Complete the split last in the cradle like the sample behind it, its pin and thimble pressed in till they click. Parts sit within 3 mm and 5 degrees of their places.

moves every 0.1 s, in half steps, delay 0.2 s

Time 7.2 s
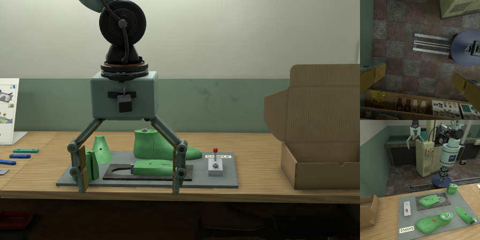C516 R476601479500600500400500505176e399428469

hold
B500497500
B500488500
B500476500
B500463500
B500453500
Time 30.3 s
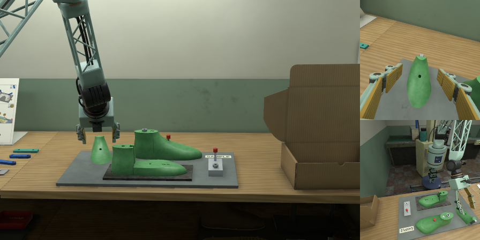C516 R422644698488568573599501515100e418480589

R498538521
R498528516
R497516508
hold
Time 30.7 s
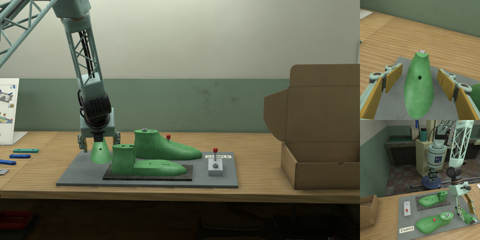C516 R421654703489567573599500515100e418489594

hold
R501500499500502500460
R500500500500500500460
R500500500500500500460
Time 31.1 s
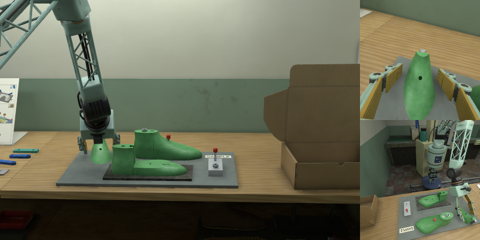C516 R421654704489567573599500515099e417490594

R500500500500500500460
R499500499500500500460
R500500500500500500490
R500500500500500500490
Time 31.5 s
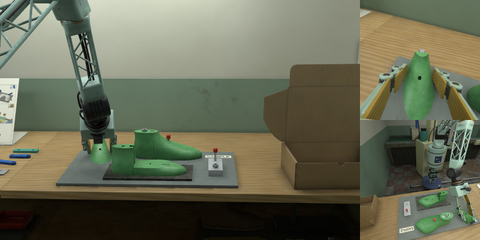C516 R421654704489567573599500515073e417490594

R500500500500500500490
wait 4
R501482499500498500500
R504460496500492500500
R510442490500482500500
R517438486499474501500
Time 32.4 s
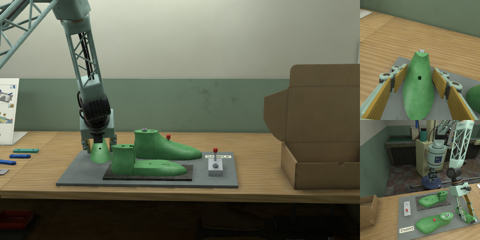C516 R421651703488567573599500517073e418487593

R522440482500468503500
R522436479500466503500
R525438477501466501500
R531440474500464503500
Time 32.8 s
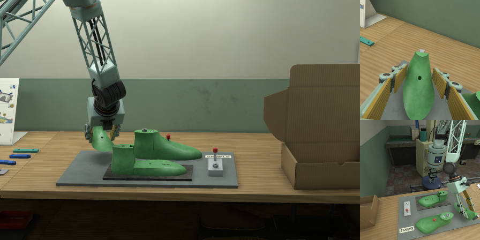C516 R425638700474567569593499536073e426479585

R538444467500462503500
R547454459499462501500
R552464454501462501500
R557476450501462501500
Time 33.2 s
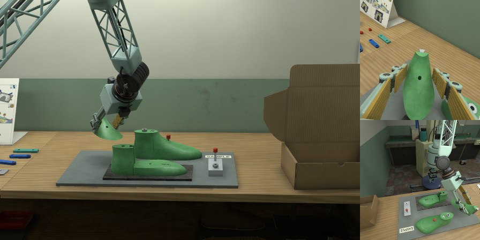C516 R432627693457568560581500558073e437476578

R558488448500462503500
R560496447500462503500
R561500445500462503500
R560502447501462501500
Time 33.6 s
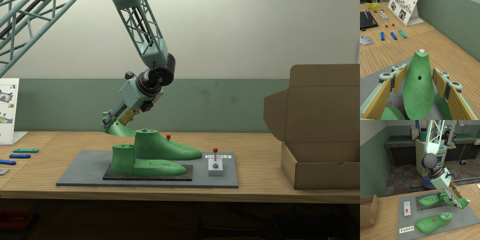C516 R443623682442567546563500578073e450480574

R558502445500462500500
R560500447500462500500
R560500444499462501500
R561500445499462501500
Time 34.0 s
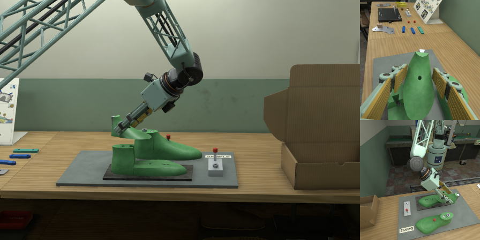C516 R455624671432567529539500592073e461489573

R558502445499464501500
R555500451500464500500
R547504456500470500500
R531514471499480501500
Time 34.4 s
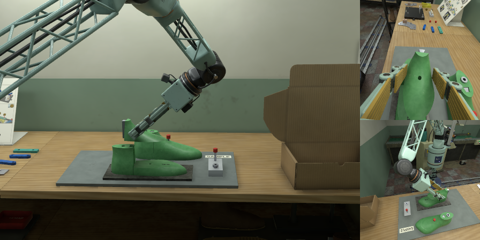C516 R467623660427567511514500599073e470500574

R516522485
hold
hold
R500498500
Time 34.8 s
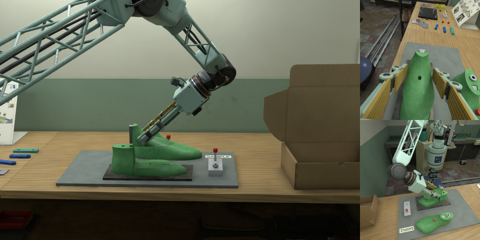C516 R471627656425566504505501600073e473506575

hold
R500500500500498500500
R500504497
R500508497501498499500
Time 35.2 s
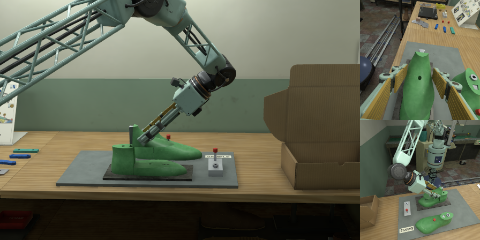C516 R471626656426567504505500600073e472506575

R500510497
R500508500
R499510501
R499510501
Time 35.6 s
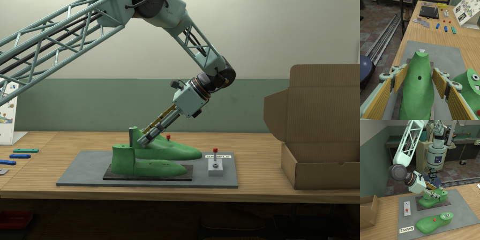C516 R471628656426567504504500600073e473507575

hold
hold
hold
R499500499
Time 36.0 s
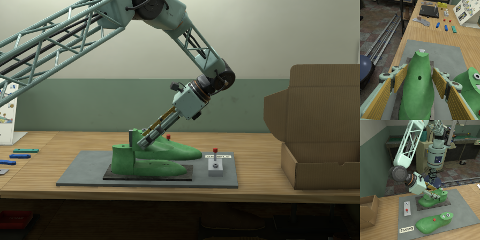C516 R471630656426567504504500600073e473508575

R499504499497500500500
R499508499
R500512500
R500512500500500500500
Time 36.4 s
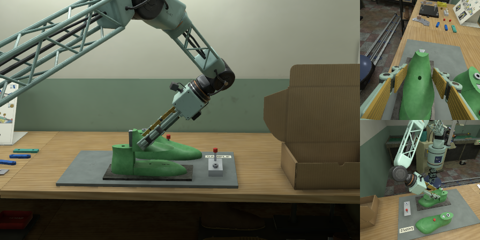C516 R471631656426567503505501600073e473508576

R500512500
R500512497
R499512499
R500512500
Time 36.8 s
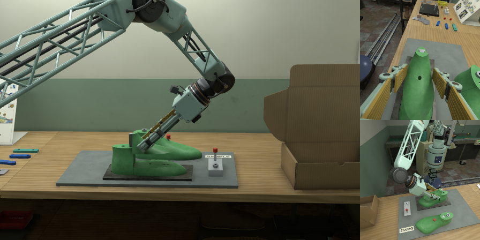C516 R471633656426567503505501600073e473510576

R500512500
R500510500
R500510500
R501510499
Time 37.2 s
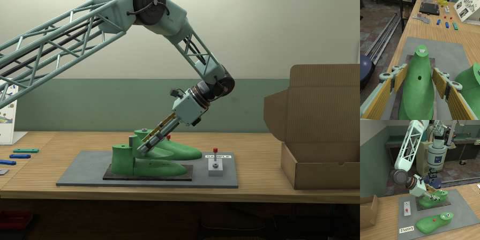C516 R471636656426567503505501600073e473511577

R501512499
R501510499
R500510500
R500510500
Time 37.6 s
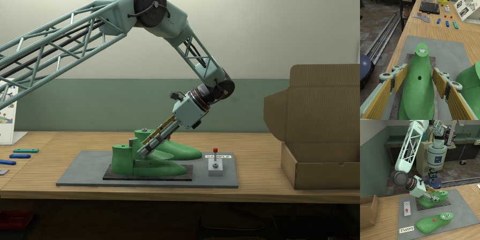C516 R471638656426567504505500600073e474513577

R500512500
R501512499
R501512499
R501512499
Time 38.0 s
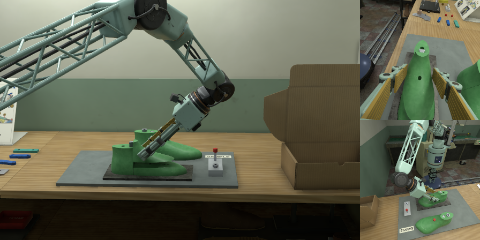C516 R471640656426567503505501600073e474514577

R500512500
R500510500
R500510500
R500510500
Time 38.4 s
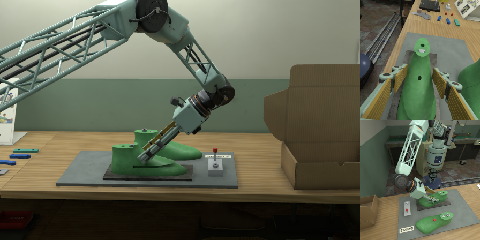C516 R471643656426567503505501600073e475516578

R501508499
R501504499
hold
hold
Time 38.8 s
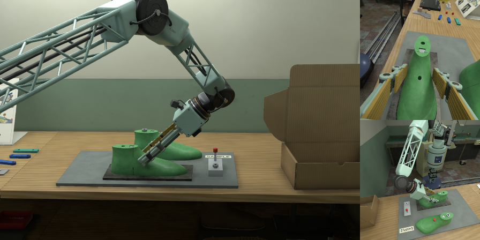C516 R471645656426567504505500600073e475518578

R500500500
R499500499499500499517
hold
hold
R501498501
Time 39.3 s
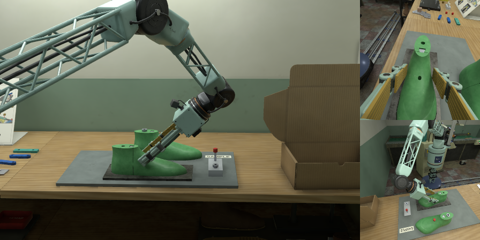C516 R471645655426568504505500600075e475517578

R503496500500500500460
R508480500500500500460
R518464502500504500460
R531454504500516500500
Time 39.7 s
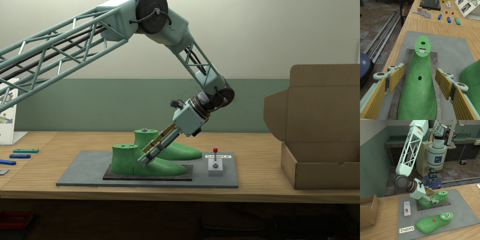C516 R471645655427568504505500600090e475516578

R539456504501530501461
R547460506501536501500
R551462507501538501500
R556472507501538501500
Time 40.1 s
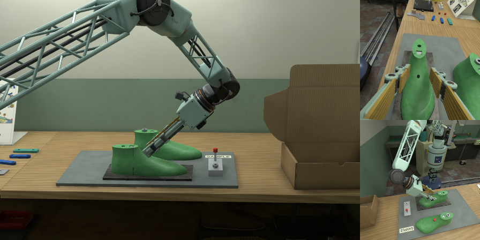C516 R478636656428568514519500598050e478507571

R559480508501538501500
R562490508501538501500
R562496508501538501500
R563500509501538499500
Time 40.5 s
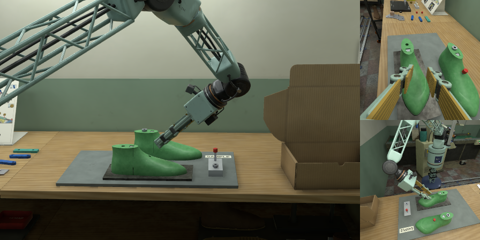C516 R490630658433567533545501589040e483500562

R563500509501538499500
R562498508501538499500
R565500508501538499500
R563500509501538499500
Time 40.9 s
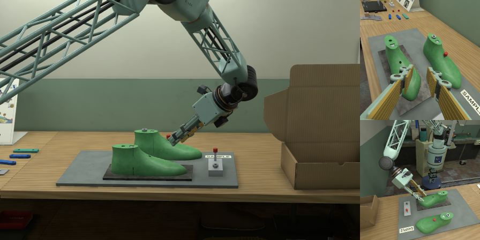C516 R503630659444566550567501574040e486496556

R563500509501540499500
R563498509501540499500
R562498508501538499500
R562500508500538497500
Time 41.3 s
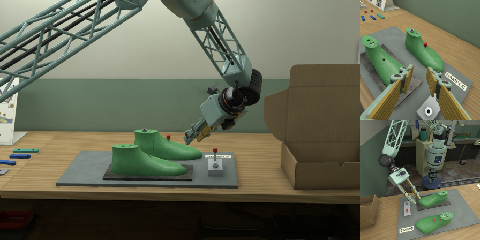C516 R516630661459565564585501553040e488492551

R562500508500538497500
R554498507500534497500
R542498507500526497500
R523498504500514497500
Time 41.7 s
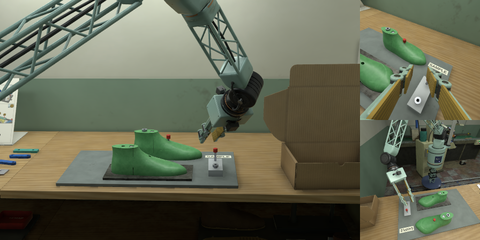C516 R529630662477565573595501530040e488488549

R507498502500506497500
hold
hold
R499502501
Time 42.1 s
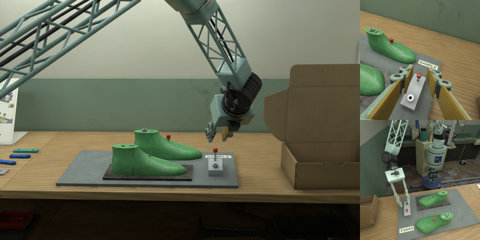C516 R534630663484565575598500521040e487487548

hold
hold
R499502501
hold
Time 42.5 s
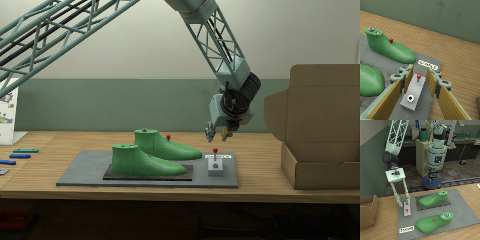C516 R533630663484565575598499521040e487487549

hold
hold
R500514508501500501500
R498530518
R496544525
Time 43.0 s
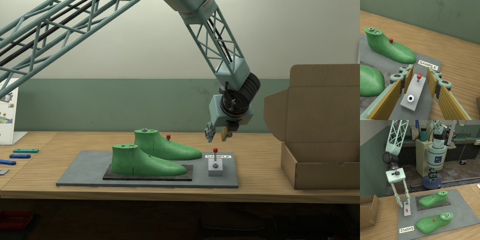C516 R533630663484565575598499521040e487488549

R496540525
R497534520
R497526514
R498514507
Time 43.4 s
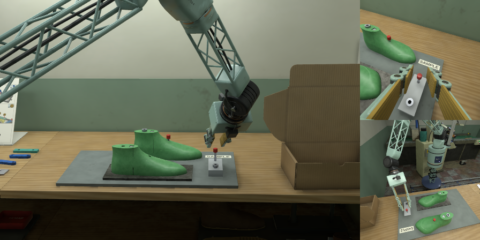C516 R533638668484564575598500521040e488496554

hold
hold
R499498499500500500460
hold
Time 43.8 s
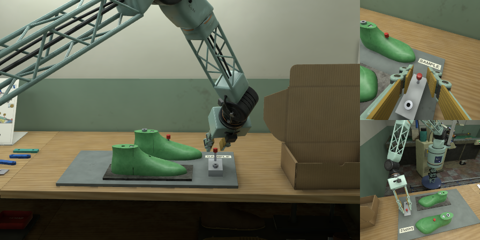C516 R532641670484564575598500521040e489497554

hold
hold
hold
hold
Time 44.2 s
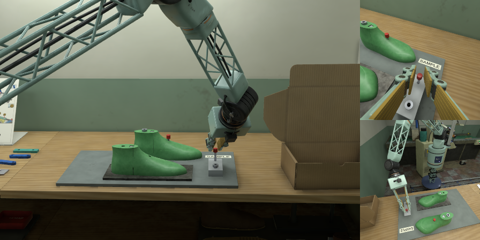C516 R532641669484564575598500521015e488497554

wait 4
R500498500
hold
hold
hold
R501476499
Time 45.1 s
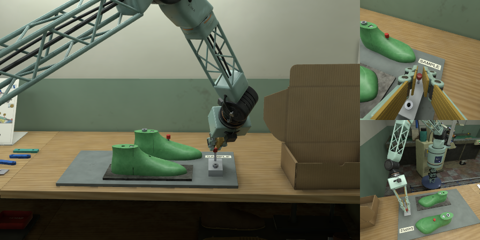C516 R532640669484564575598500521014e488497554

R501450499
R500426497
R499422499499502501500
R486442497493510504500
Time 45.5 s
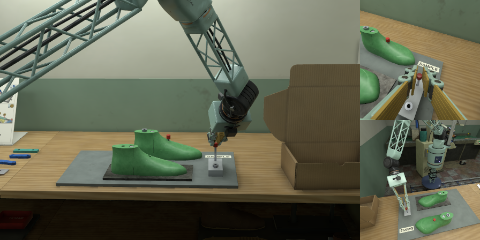C516 R533634669484564575598500521014e487494553

R473468495489522505500
R465492495486530508500
R462498492484534507500
R462498492483534505500
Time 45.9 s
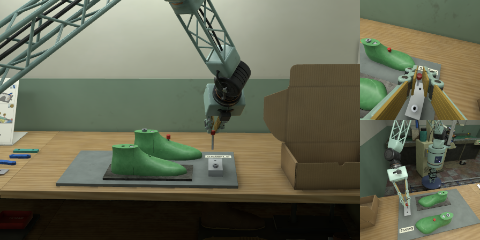C516 R528623668491568573600505507014e478479551

R459498492481534506500
R461496490481534506500
R458498490483534505500
R458500490483536502500
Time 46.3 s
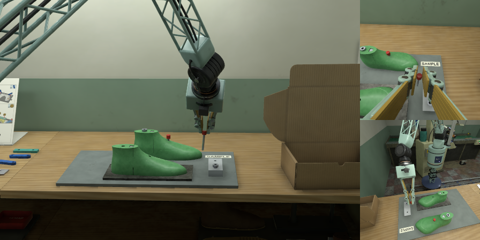C516 R520623667505575566598509482014e465469554

R458498490484536501500
R457498489486536500500
R456500491489536500500
R455500490489538500500
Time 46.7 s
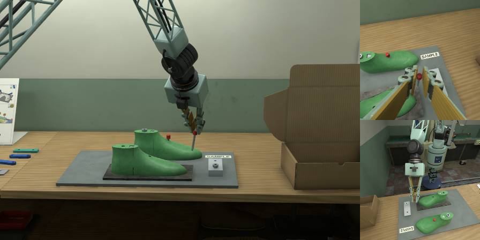C516 R512622665519581555590508457014e452462557

R454502489489538497500
R454500489492538494500
R454500489495538491500
R454500489496538490500
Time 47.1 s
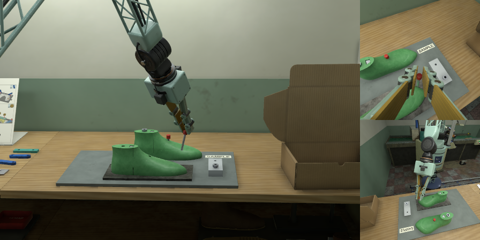C516 R503621663533584543575504434014e439458562

R455498490499538490500
R455500490499538490500
R456498492498538489500
R456500492499538487500
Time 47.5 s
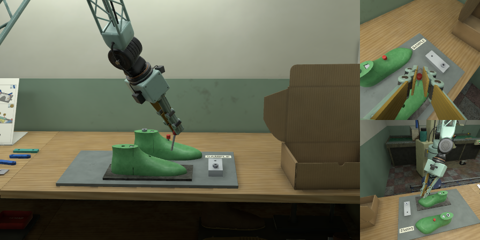C516 R494620660548581532555500416014e426457568

R456500492500538486500
R456498492502536484500
R455498493502536484500
R458498493502536484500
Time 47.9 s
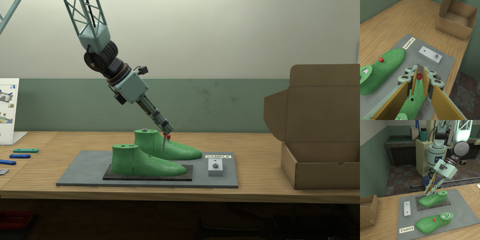C516 R485620658562576518531497405014e413460575

R458500493503536483500
R458498493505536482500
R461502493506532483500
R472512496505522487500
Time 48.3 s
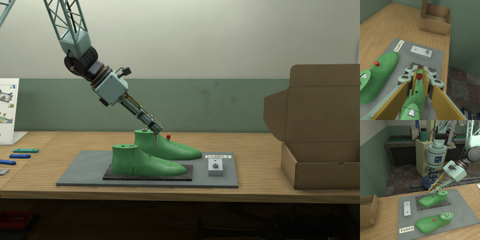C516 R476619656572569503506499400014e402467583

R484520498502512493500
R494518500500504497500
hold
hold
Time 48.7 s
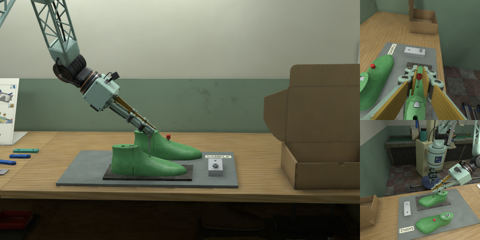C516 R472622656577564496494500400014e397473588

R500500500
hold
R499504501
R499510501500498500500
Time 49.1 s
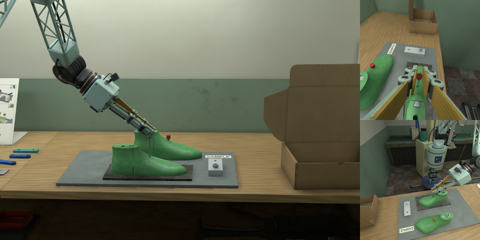C516 R472622656576564496495501400014e397473588

R499512501
R500512500
R500512500
R500512500
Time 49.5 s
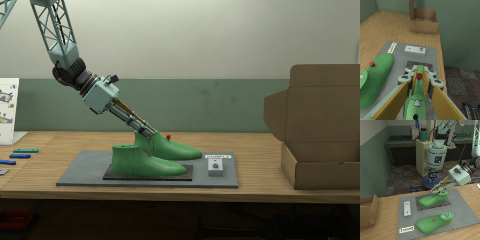C516 R472624656577564497496501400014e397474589

R500510500
R500510500
R501512501
R501512499
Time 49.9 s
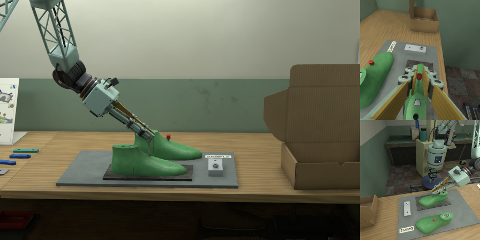C516 R472627656576564497496501400014e398476590

R501512499
R500512500
R500514500
R500516500
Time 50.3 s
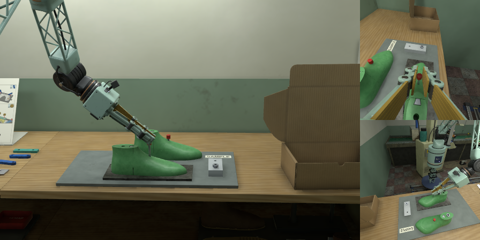C516 R472629656577564497496501400014e398477591

R500516500
R500514500
R500518500
R500520500
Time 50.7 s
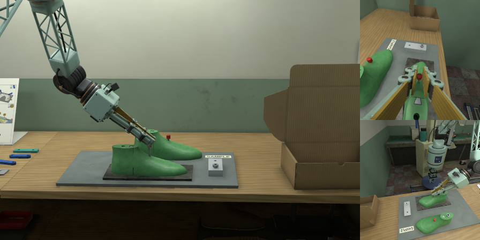C516 R472631656577564497496501400014e398479592

R500520500
R500518500
R500520500
R500520500
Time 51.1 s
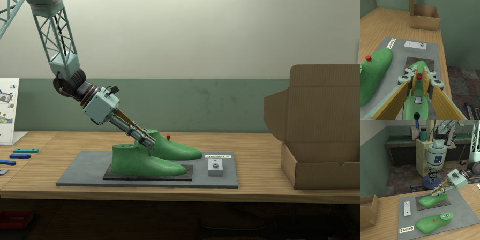C516 R472633656577564497496501400014e398481593

R500520500
R500520500
R500520500
R500520500
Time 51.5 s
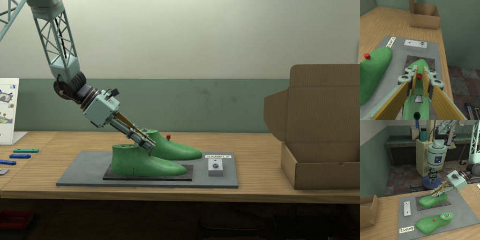C516 R472636656577564497496501400014e398483594

R500518500
R500514500
hold
R500502500
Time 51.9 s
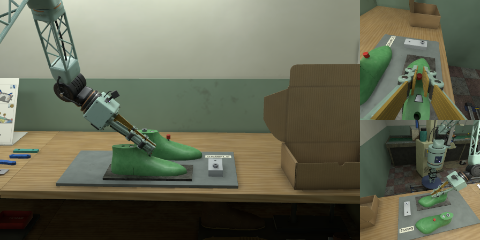C516 R472637656577563497496501400014e398484595

hold
hold
R499502501500500500500
hold
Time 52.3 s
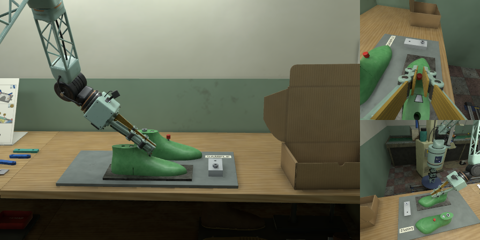C516 R472637656577564497496501400014e398483595

hold
R500500500
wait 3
R500500500500500500514
hold
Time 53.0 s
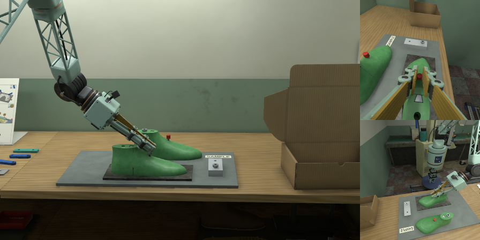C516 R472637656577564497496501400014e398483595

hold
hold
R500494500500500500516
R504480499
